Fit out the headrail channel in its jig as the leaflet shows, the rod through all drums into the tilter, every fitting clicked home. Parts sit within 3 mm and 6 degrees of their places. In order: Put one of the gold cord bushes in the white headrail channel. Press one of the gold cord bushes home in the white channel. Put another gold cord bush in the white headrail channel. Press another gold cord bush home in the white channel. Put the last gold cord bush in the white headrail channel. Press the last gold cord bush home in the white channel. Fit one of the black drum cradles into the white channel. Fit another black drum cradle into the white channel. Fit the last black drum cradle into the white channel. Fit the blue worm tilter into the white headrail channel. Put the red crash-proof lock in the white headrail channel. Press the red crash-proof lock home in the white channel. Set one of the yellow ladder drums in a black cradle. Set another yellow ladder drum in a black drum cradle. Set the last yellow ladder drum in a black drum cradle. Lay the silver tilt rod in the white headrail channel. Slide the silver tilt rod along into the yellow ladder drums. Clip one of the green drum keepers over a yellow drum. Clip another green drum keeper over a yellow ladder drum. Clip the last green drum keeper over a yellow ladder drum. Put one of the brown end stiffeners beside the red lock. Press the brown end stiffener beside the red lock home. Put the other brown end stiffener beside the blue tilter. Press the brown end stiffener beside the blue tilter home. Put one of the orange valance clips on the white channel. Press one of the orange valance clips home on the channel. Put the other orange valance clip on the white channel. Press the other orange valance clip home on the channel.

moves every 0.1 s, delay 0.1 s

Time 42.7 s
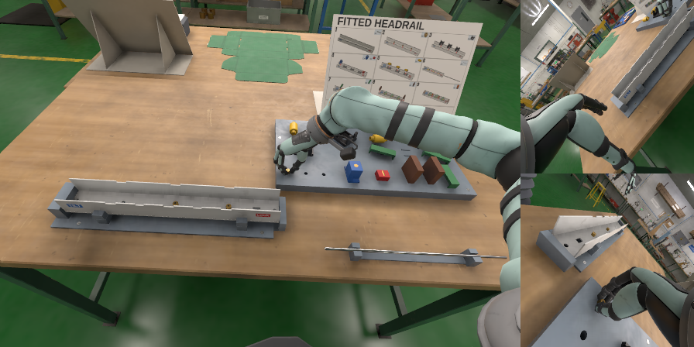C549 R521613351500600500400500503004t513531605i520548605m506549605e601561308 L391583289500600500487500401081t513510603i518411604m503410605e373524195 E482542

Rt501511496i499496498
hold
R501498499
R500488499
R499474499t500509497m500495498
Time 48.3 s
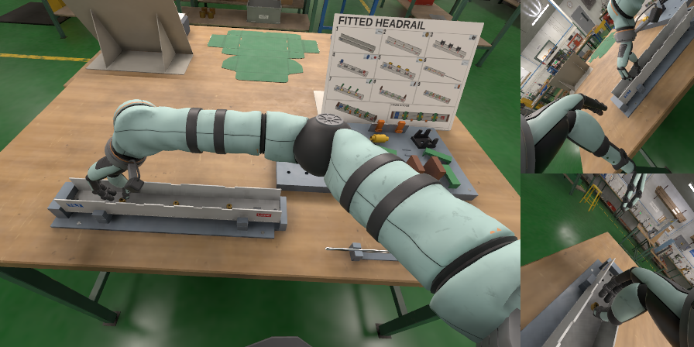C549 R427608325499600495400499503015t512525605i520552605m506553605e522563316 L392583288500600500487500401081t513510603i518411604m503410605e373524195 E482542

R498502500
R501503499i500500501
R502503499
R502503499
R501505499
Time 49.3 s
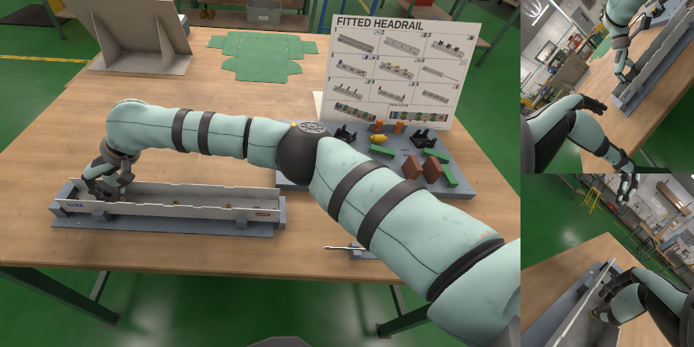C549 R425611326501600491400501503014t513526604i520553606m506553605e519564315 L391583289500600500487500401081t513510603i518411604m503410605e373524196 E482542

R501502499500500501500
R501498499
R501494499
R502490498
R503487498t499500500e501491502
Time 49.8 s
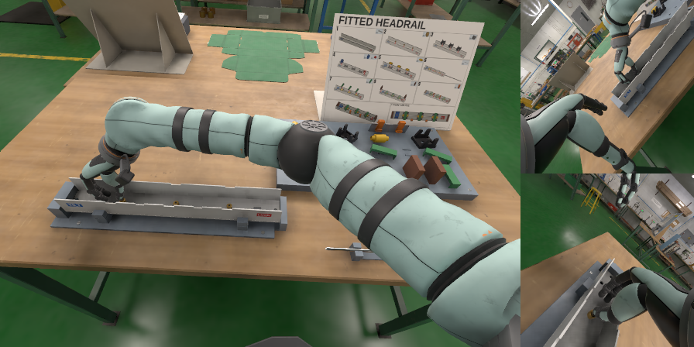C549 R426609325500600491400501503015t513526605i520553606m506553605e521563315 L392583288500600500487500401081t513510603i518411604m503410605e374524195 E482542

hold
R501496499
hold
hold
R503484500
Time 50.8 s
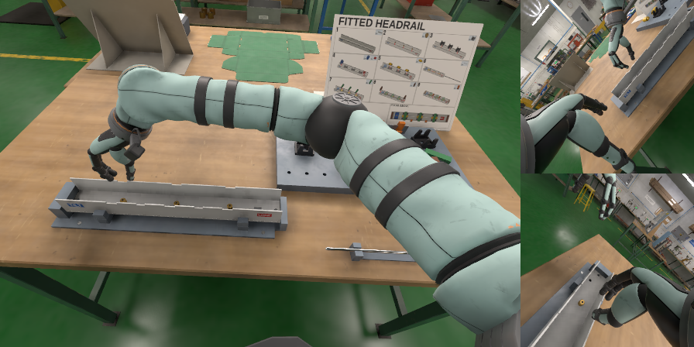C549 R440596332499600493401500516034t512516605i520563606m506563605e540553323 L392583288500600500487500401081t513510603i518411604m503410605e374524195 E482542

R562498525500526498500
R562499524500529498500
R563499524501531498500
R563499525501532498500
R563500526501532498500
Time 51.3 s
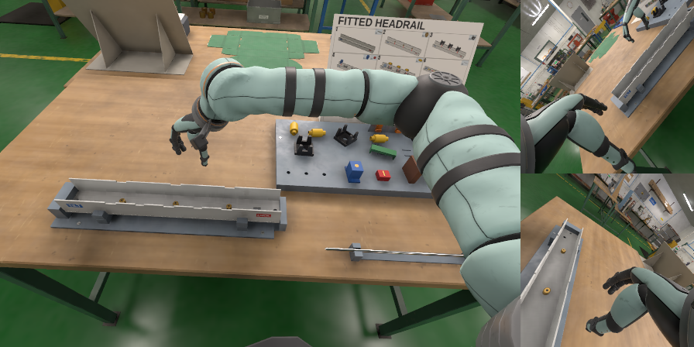C549 R474595346497600495424501565054t512506605i520573606m506572605e569546323 L391583288500600500487500401081t513510603i518411604m503410605e373524195 E482542

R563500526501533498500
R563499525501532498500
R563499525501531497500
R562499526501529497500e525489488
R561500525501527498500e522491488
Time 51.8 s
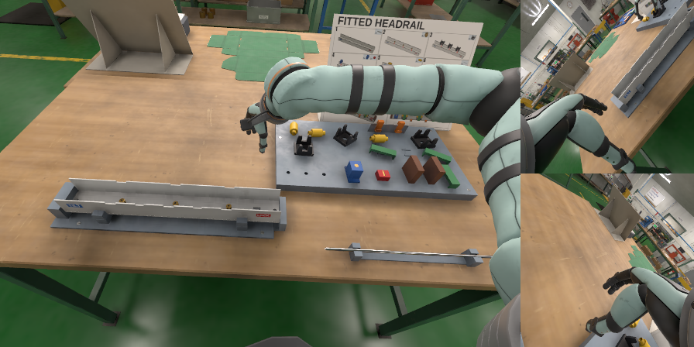C549 R508595360498600499474501597054t512506605i520573606m506572605e588541316 L391583288500600500487500401081t513510603i518411604m503410605e373524195 E482542

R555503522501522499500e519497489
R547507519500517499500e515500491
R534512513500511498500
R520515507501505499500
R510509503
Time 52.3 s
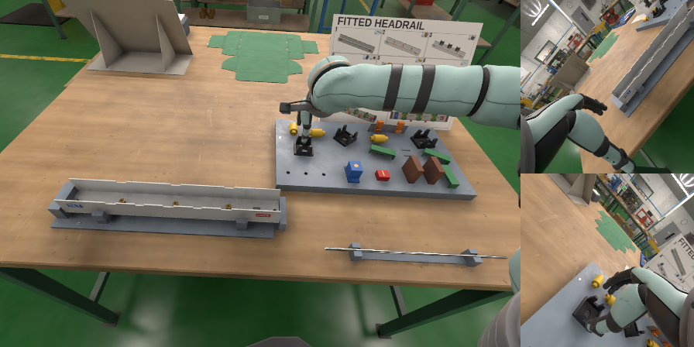C549 R532600371500600499506501600054t512506605i520573606m506572605e596541312 L391583288500600500487500401081t513510603i518411604m503410605e373524195 E482542

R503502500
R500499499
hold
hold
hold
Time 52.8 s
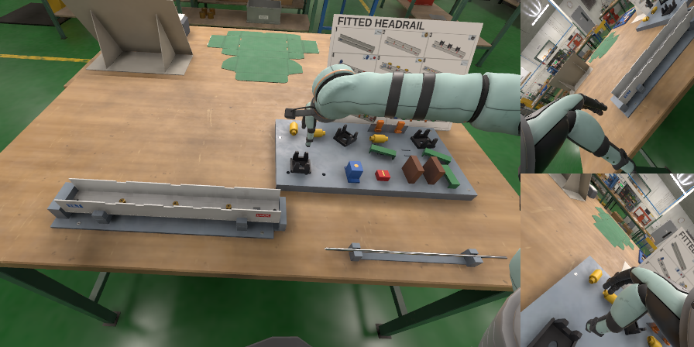C549 R533602371500600500507500600054t512506605i520573606m506572605e596541312 L391583288500600500487500401081t513510603i518411604m503410605e373524195 E482542

hold
R500499499
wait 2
R499488492
R496479483
R494485471
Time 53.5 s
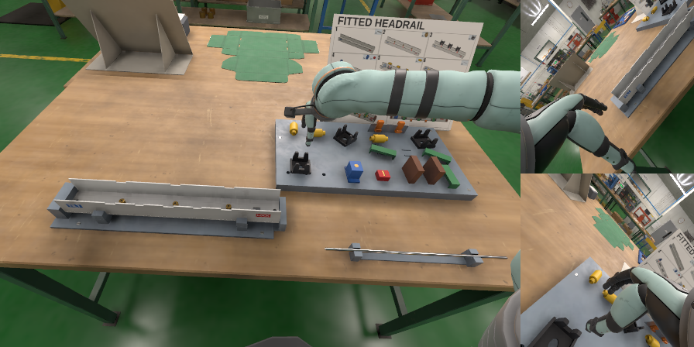C549 R532597368500600500507500600054t512506605i520573606m506572605e597539311 L391583288500600500487500401081t513510603i518411604m503410605e373524195 E482542

R492497463500499500500
R493509470
R497516483
R499512493
R500504497499500500500
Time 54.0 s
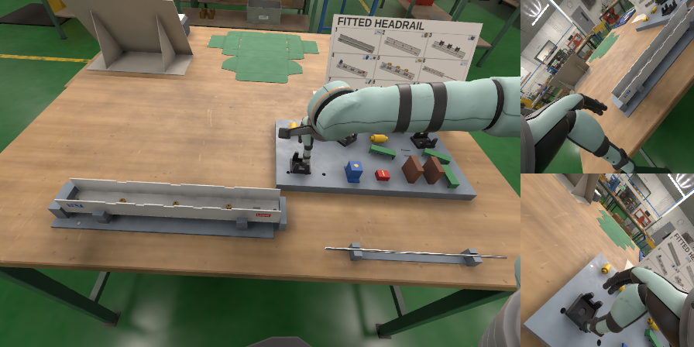C549 R529601356500600501506499600054t512506605i520573606m506572605e598540310 L391583289500600500487500401081t513510603i518411604m503410605e373524195 E482542

hold
hold
R500506499
R500514499
R501515500
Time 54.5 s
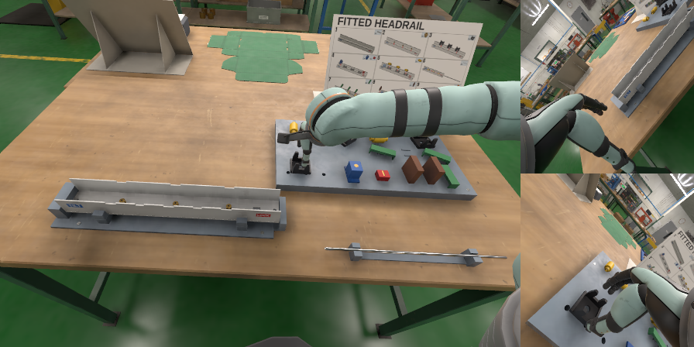C549 R529605355500600500506500600054t512506605i520573606m506572605e598542311 L391583289500600500487500401081t513510603i518411604m503410605e373524195 E482542

R501513500
R501510499
R501508499
R500506499
R500504499
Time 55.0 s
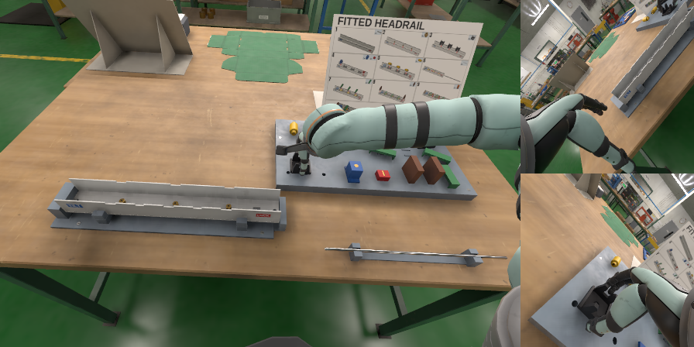C549 R529611356500600500506500600054t512506605i520573606m506572605e597545311 L391583288500600500487500401081t513510603i518411604m503410605e373524195 E482542

hold
hold
Rt500501499i500499499m500497500
Rt500504499i500497499m500495500
R501499499t500505500i500496500m500495500
Rt500506500i500494500m500495500
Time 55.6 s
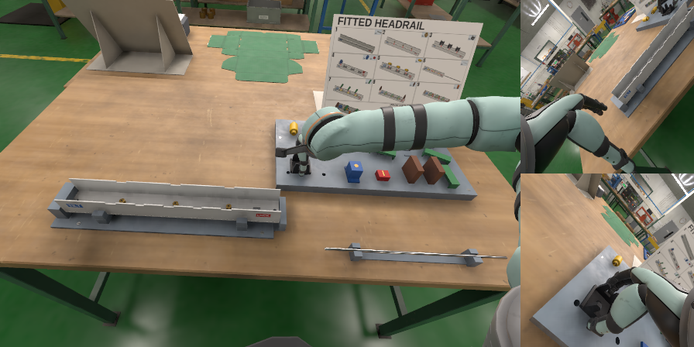C549 R529612356500600500506500600047t512509604i520570605m506568605e597546311 L391583288500600500487500401081t513510603i518411604m503410605e373524195 E482542

Ri500495500m500495500
Rt500504500i500495500m500495500
Rt500499500i500495500m499500500
Rt500506500i500498500m500497499
Rt501520497i499493499m500491498
Rt503533491i499487497m500485495
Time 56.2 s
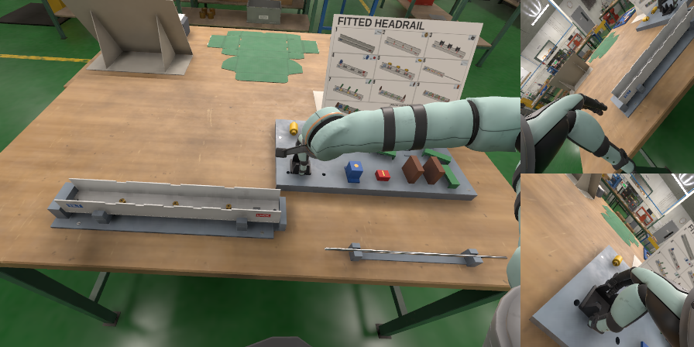C549 R529612355500600500506500600039t512512605i520565605m506565605e597546311 L391583288500600500487500401081t513510603i518411604m503410605e373524195 E482542

Rt503535488i498484496m499483494
Rt503535488i498482496m499481494
Ri498481496
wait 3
R501487499
R499474498500499500500
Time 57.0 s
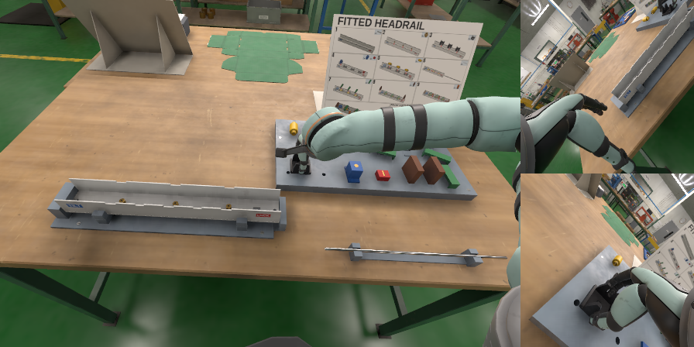C549 R529611355500600500506500600037t512514605i520564605m506564605e597545311 L391583288500600500487500401081t513510603i518411604m503410605e373524195 E482542

R492465493500498500500
R484462487500495500500
R476471481500483500500e496486501
R471484477500472500500
R472493478500468500500
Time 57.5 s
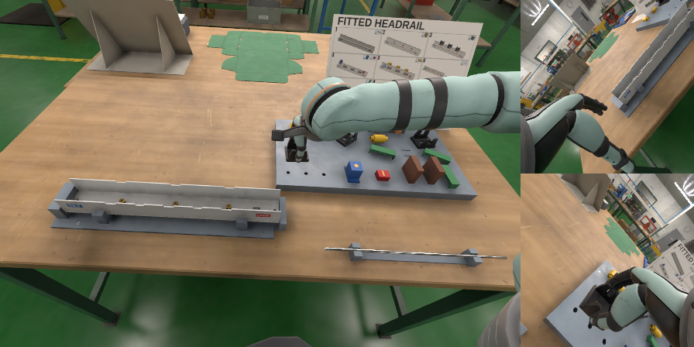C549 R521595349500600500487500599037t512514605i520564605m506564605e597537311 L391583288500600500487500401081t513510603i518411604m503410605e373524195 E482542

R475497480499467500500
R476499481499467500500
R477500481500467501500
R477499481500466501500
R477499482499466501500
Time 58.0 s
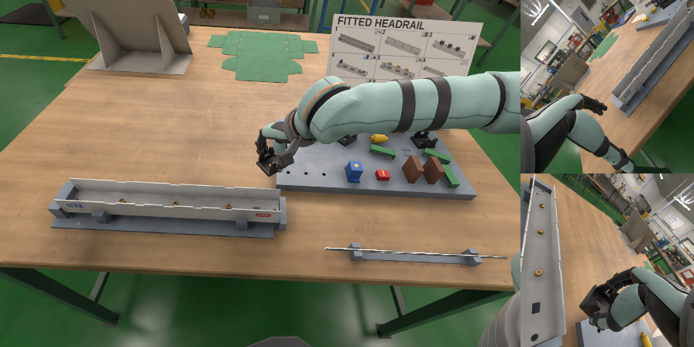C549 R507594338501600500431500572037t512514605i520564605m506564605e596540312 L391583288500600500487500401081t513510603i518411604m503410605e373524195 E482542

R476500481499467501500
R475500480500467501500
R473502479500468501500
R472504479499471501500
R478509483499480500500
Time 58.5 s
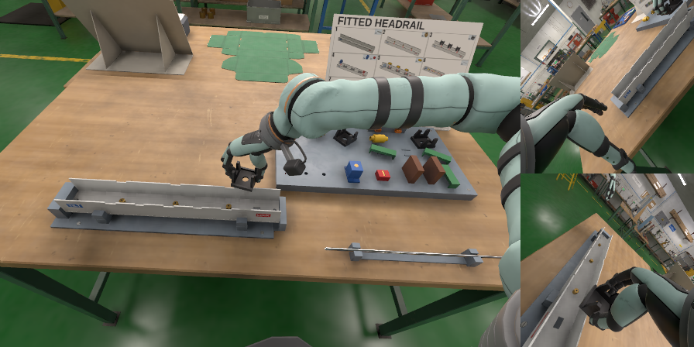C549 R492595327500600500402500517037t512514605i520564605m506564605e586545318 L391583288500600500487500401081t513510603i518411604m503410605e373524195 E482542

R486512488500490500500
R494508493
hold
R502499499500500501500
hold
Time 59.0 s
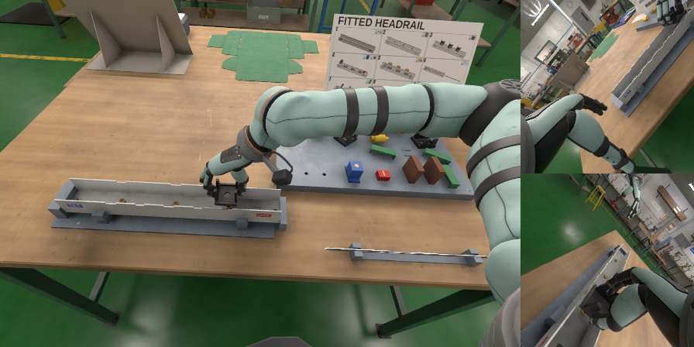C549 R487600323500600500400500503037t512514605i520564605m506564605e583548319 L391583288500600500487500401081t513510603i518411604m503410605e373524195 E482542

hold
hold
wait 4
R502500499
R502502499
R501503499
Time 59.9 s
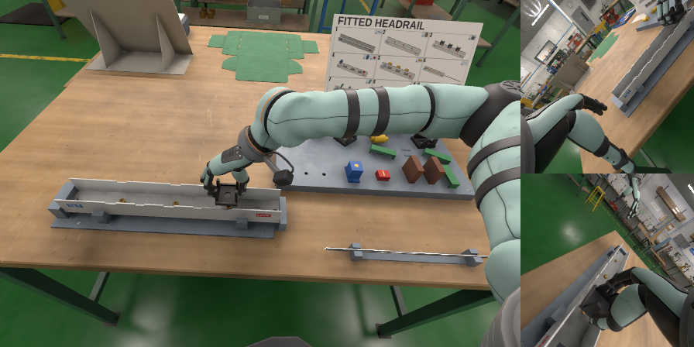C549 R487600323500600500400500503037t512514605i520564605m506564605e583548319 L391583288500600500487500401081t513510603i518411604m503410605e373524195 E482542

R501505499
R501510499
R501514499
R501515499
R501513499
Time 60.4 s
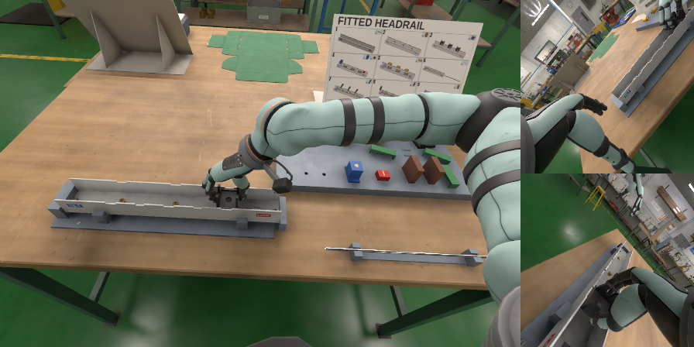C549 R487606323500600500400500503037t512514605i520564605m506564605e583553319 L391583288500600500487500401081t513510603i518411604m503410605e373524195 E482542

R501510499t504535488
R501508499
R501507499
R501506500
R501508500
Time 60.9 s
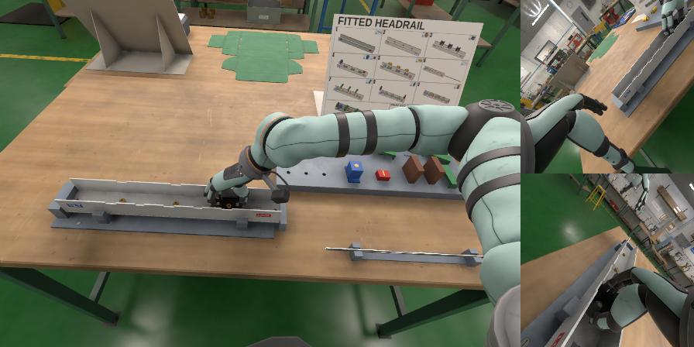C549 R487611323500600500400500503037t512514605i520564605m506564605e582555319 L391583288500600500487500401081t513510603i518411604m503410605e373524195 E482542

R501510500
R501510501
hold
R502505500
R502501499
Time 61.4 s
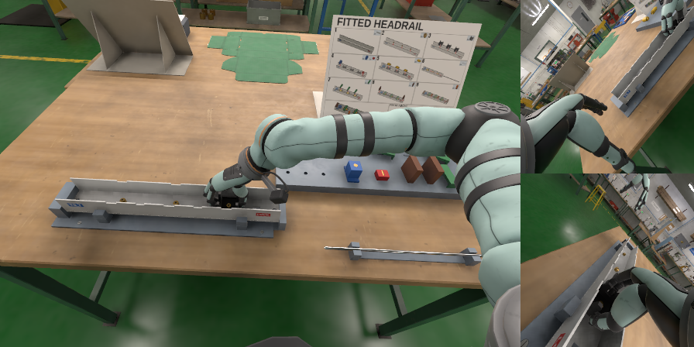C549 R486612324499600500400499503037t512513605i520564605m506564605e582556320 L391583289500600500487500401081t513510603i518411604m503410605e373524196 E482542

R502498499
R502495499
R502495499e499493501
Re498494501
hold
